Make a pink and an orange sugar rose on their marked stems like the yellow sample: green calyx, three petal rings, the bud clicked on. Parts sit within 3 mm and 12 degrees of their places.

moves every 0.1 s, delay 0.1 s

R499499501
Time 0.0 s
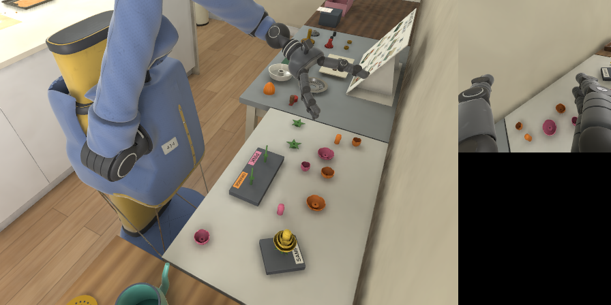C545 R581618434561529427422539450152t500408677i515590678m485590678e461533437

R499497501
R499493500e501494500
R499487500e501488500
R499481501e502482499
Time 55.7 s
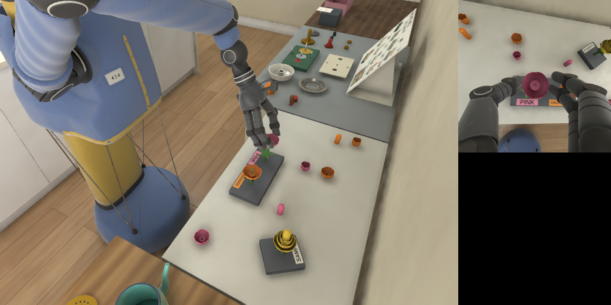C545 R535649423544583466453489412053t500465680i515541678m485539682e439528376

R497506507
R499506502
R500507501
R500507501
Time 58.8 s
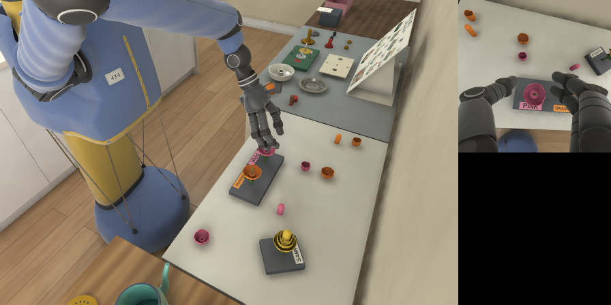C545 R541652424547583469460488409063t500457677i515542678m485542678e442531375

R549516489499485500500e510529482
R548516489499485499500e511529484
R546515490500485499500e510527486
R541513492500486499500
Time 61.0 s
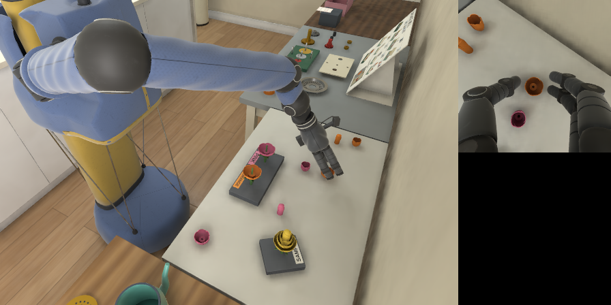C545 R584673415555583490502487401053t500462677i515537678m485537678e455557366

R499504501t500503500m500498500
Rt500504500i500497500m500497500
Rt500499500i500499500m500499500
hold
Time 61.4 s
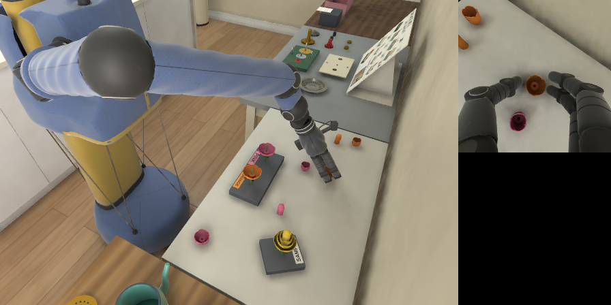C545 R584676415555583490502487401046t500466676i515534678m485534678e456559366

Rt500498500
Rt500502501m500498501
Rt500502501
hold
Rt500502501m500498501
hold
Rt500502501m500498501
Rt500502501
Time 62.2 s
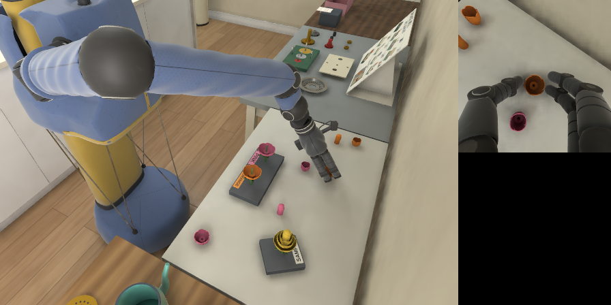C545 R584676415555583490502487401043t500467678i515534678m485532679e456559366

Rt500502501m500498501
Rt500502501
Rt500502501
Rt500503500
Rt500504500
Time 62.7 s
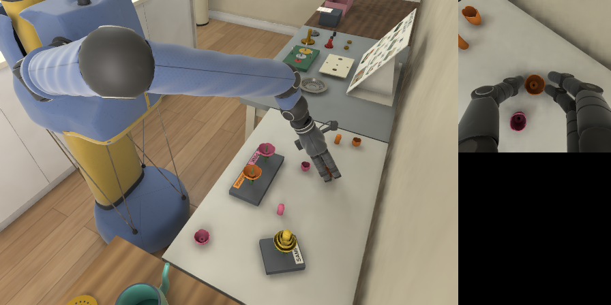C545 R584676415555583490502487401041t500469679i515534678m485531681e456559366

Rm500498500
R500498501m500497500
R499493501
R497486500
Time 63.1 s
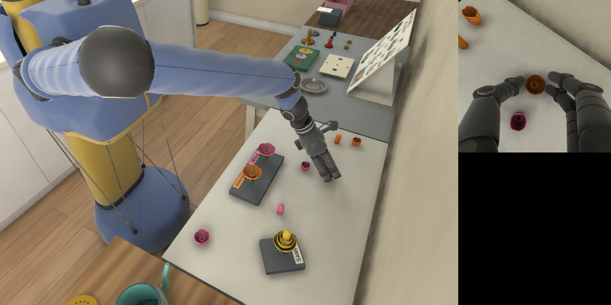C545 R584676415555583490502487401040t500471680i515534678m485532681e456559366

R492478499e492487500
R486473497499501500500e486483498
R474474494499502500500e479484491
R464478491500502500500e472486484
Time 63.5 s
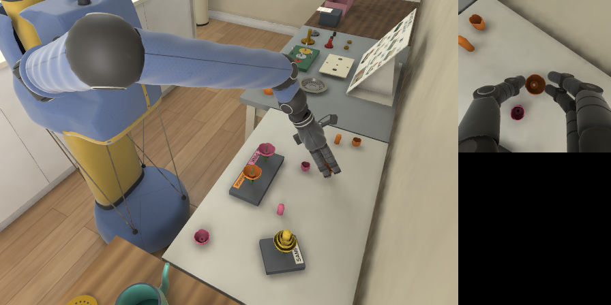C545 R581668413555583490502486401040t500471680i515534678m485532681e451553365

R457480488500502501500
R455481488500502501500
R454482488500503501500
R454483488
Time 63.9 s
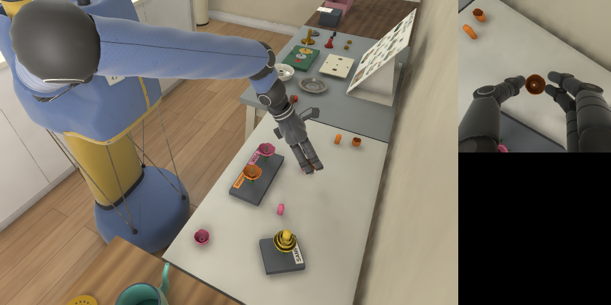C545 R563660408555583488499486401040t500471680i515534678m485532681e437546358

R456482489500502501500
R457483489500502501500e463490484
R461485490500502501500e466491487
R466487492500502501500
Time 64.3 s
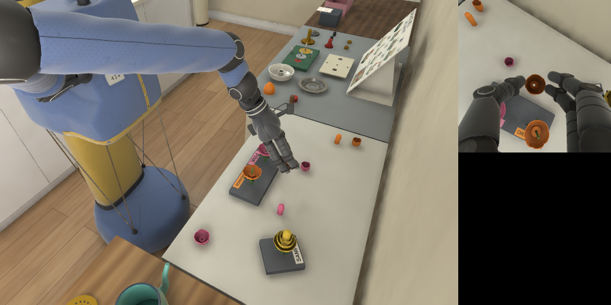C545 R544653403554583486496487401040t500471680i515534678m485532681e420541350

R473489494
R479491495500501501500
R485493497
R490496499
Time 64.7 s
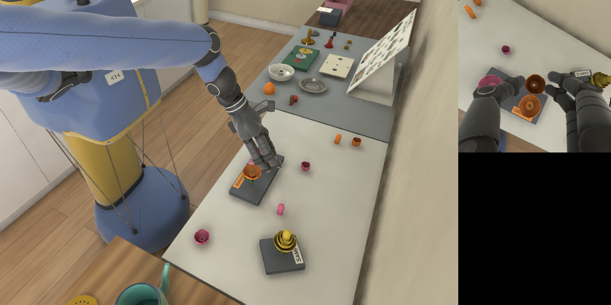C545 R532648399554583485494487401040t500471680i515534678m485532681e409539346

R495497500
R497498500
R498498501
hold
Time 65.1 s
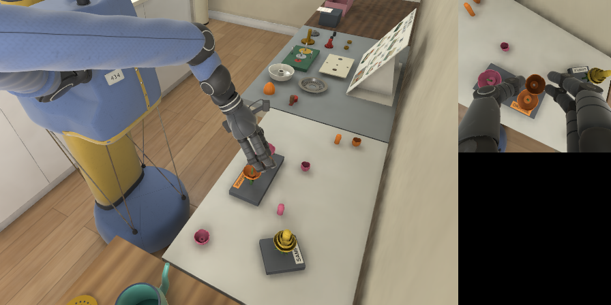C545 R529647398553583485494487401040t500471680i515534678m485532681e406539345

hold
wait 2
R494499503
R488500505
R484500506e491499498
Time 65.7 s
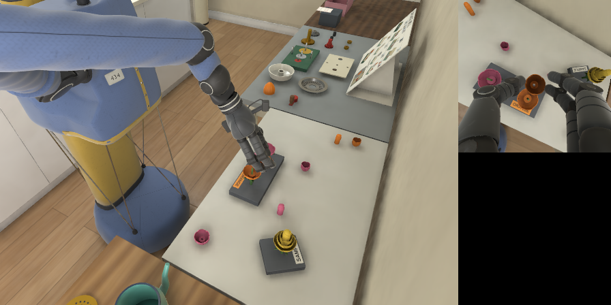C545 R528647398553583485493487401040t500471680i515534678m485532681e406539345

R483500507
R485502506
R490504505
R495506503
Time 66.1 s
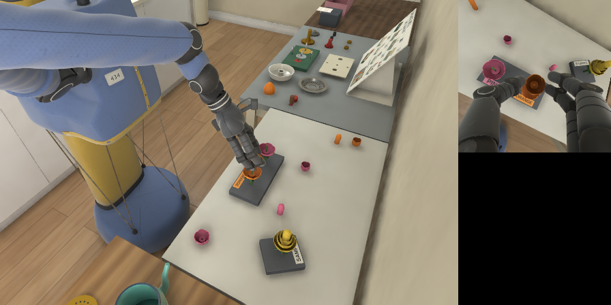C545 R522648401553583485493487401040t500471680i515534678m485532681e402538344

R498506502
R499507501
R499507502
R500506502
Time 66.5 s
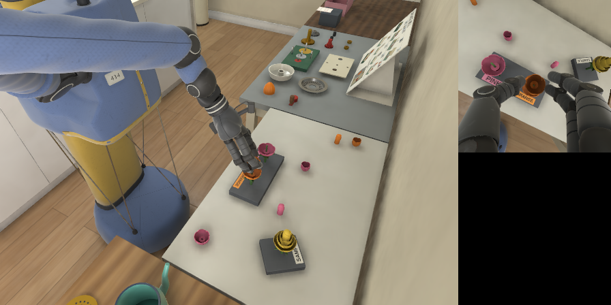C545 R520652401553583485494487401040t500471680i515534678m485532681e403539344

R500506501
R500510501
R499513502
R499508502
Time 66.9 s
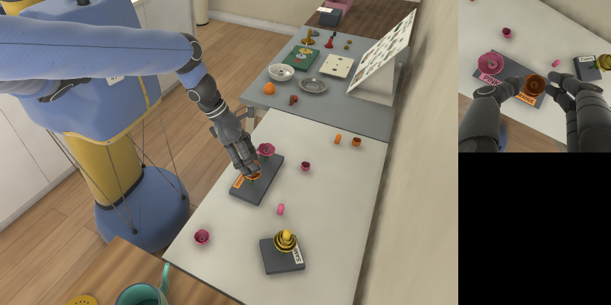C545 R520655401553583485493487401040t500471680i515534678m485532681e405541343

hold
hold
hold
R500499501t500502500m500497500
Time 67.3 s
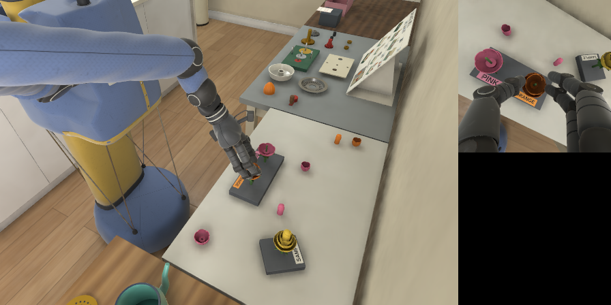C545 R520658401553583485493487401040t500471680i515534678m485532681e406542342

Rt500501500m500499500
Rt500499500i500501500m500501500
Rt500498500i500503500m500502500
Rt500496499i500504500m500504499
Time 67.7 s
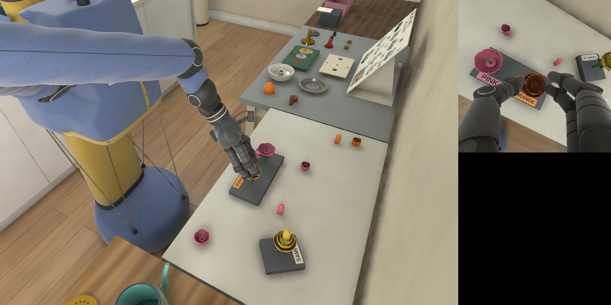C545 R520658401553583485494487401041t500470680i515534678m485532682e406543342

Rt500495499i500505500m500505499
Rt500490498i500509500m500506498
Rt500494498i500505500m500502498
Rt500498498i500501500m500499498
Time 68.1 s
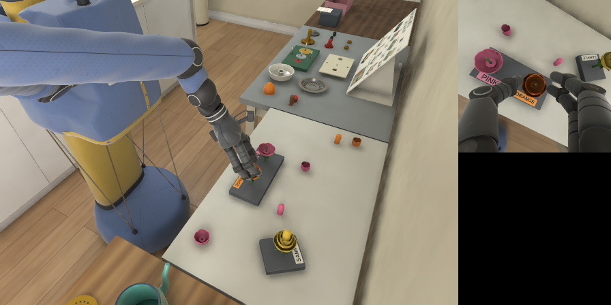C545 R520658401553583485494487401052t500464679i515540678m485537681e406543342

R499497502t500502499i500497501m500497499
R499490501t500502499i500494500m500498499e495496501
R497484498t500502499i500493500
R490483489500501500500
